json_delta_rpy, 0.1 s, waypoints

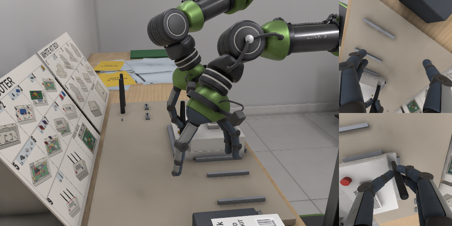R 528 77 113, 14 -3 -99, 99 -9 14, 4, tips 0 -11 145, 12 10 146, -12 10 146. L 511 258 108, 0 0 -100, 91 42 0, 122, tips 0 70 145, 12 -69 146, -12 -69 146. Base. Camera 643 803 435, -10 -92 -38, -99 11 -1

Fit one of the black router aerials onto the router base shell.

{"right": {"position": {"x": 2.4, "y": 1.5, "z": -0.9}, "rotation": {"roll": 1.0, "pitch": -0.2, "yaw": -35.0}, "grip": 0.00, "thumb": {"thumb_x": 0.0, "thumb_y": 10.6, "thumb_z": -4.0}, "index": {"index_x": 0.0, "index_y": -9.6, "index_z": -4.3}, "middle": {"middle_x": 0.0, "middle_y": -10.4, "middle_z": -4.6}}, "left": {"position": {"x": -0.3, "y": -0.8, "z": 0.4}, "rotation": {"roll": 0.4, "pitch": 0.3, "yaw": 0.3}, "thumb": {"thumb_x": 0.0, "thumb_y": -0.3, "thumb_z": 0.1}, "index": {"index_x": 0.0, "index_y": 0.0, "index_z": 0.8}, "middle": {"middle_x": 0.0, "middle_y": -1.0, "middle_z": 0.2}}, "base": {"forward": -0.2, "left": -0.2, "turn_left": 0.0}}
